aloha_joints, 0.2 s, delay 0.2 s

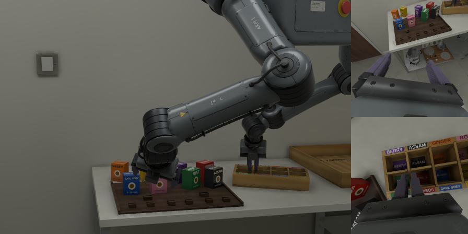R joints 22 34 -69 85 -8 -72 -65, 444 -241 72, 39 -36 -85, -67 -74 1, 14. L joints -54 -2 47 110 -66 8 155, 146 357 199, 74 -37 -56, -59 -75 -30, 94. Torso joints 657. Base. Camera -947 981 568, 84 -52 -17, -53 -85 1
[-0.944, -0.034, 0.818, 1.928, -1.155, 0.133, 2.699, 1.00, 0.388, 0.589, -1.202, 1.477, -0.141, -1.251, -1.129, 0.15, 0.657, 0.000, 0.000, 0.000]

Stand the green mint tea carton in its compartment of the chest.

[-0.944, -0.033, 0.818, 1.929, -1.155, 0.132, 2.699, 1.00, 0.425, 0.670, -1.225, 1.633, -0.217, -1.232, -1.206, 0.33, 0.657, 0.000, 0.000, 0.000]
